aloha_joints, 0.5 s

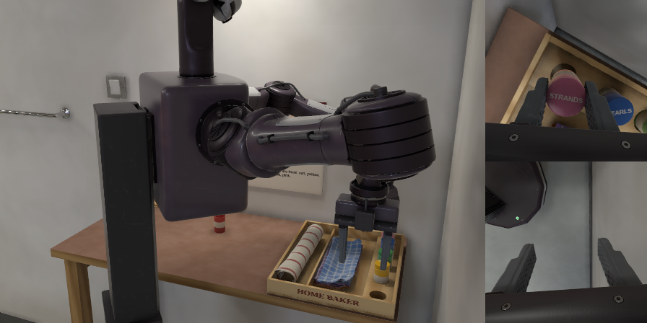R joints 142 73 -134 144 -84 14 107, 302 -270 240, -1 0 -100, 75 -66 -1, 66. L joints 88 15 -111 53 -58 5 -66, 674 121 106, 25 -8 -97, -31 -95 0, 37. Torso joints 830. Base. Camera -194 -948 672, 33 90 -28, 94 -35 0
[1.541, 0.268, -1.930, 0.929, -1.007, 0.089, -1.148, 0.34, 2.485, 1.282, -2.337, 2.512, -1.460, 0.239, 1.865, 0.60, 0.830, 0.000, 0.000, 0.000]

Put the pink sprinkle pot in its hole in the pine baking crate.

[1.518, 0.240, -1.937, 0.881, -0.988, 0.095, -1.158, 0.31, 2.485, 1.283, -2.337, 2.511, -1.460, 0.239, 1.865, 0.60, 0.830, 0.000, 0.000, 0.000]
